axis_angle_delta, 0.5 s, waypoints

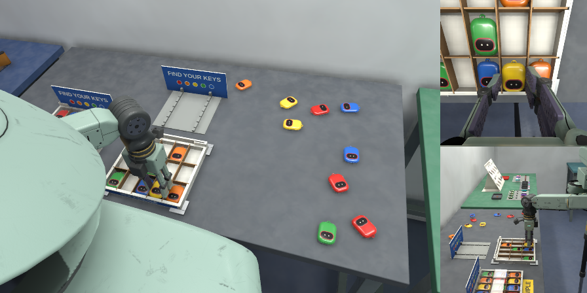R 512 161 38, 0 0 -100, -1 -100 0, 41. Base. Camera 117 -201 736, 60 26 -75, 30 -95 -9

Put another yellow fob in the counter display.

position: 0.2 -0.2 0.7; rotation: 0.01 0.07 -1.00 0.3; gripper: 5.2
base: 0.0 0.0 0.0
